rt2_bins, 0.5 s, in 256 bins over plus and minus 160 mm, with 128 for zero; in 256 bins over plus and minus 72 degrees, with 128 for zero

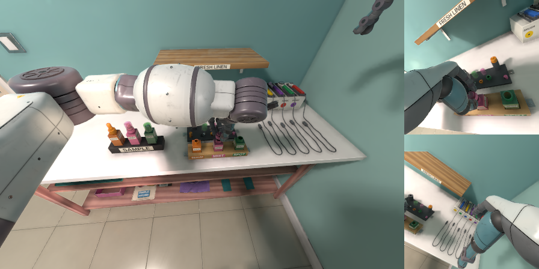R 556 -464 463, 0 0 -100, 100 0 0, 119, tips 21 -14 152, 30 130 154, 6 130 155. L 610 -117 123, 2 1 -100, -93 -36 -2, 20, tips 22 -37 153, 34 -77 155, 9 -78 154. Base. Head -5 45. Camera 229 -8 512, 70 -7 -71, -10 -100 0

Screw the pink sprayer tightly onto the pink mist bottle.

0 128 128 128 128 128 128 0 128 128 128 128 128 128 128 128 128 129 128 110 128 128 156 244 128 128 128 128 128 128 128 128 128 128 128 128 128 128
